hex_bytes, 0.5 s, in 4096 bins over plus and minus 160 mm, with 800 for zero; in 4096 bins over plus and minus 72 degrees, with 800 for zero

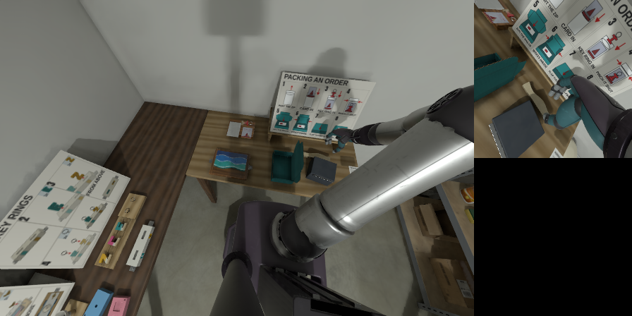R 458 646 412, 1 100 -10, -18 10 98, 39, tips 15 20 124, 24 74 125, 7 74 125, -10 40 66, -22 39 59. Base. Camera 1632, 0 88 48, 100 0 0

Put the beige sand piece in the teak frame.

55993BCCA7DA830A40987800800800800800800800800800800800800800800800800800800
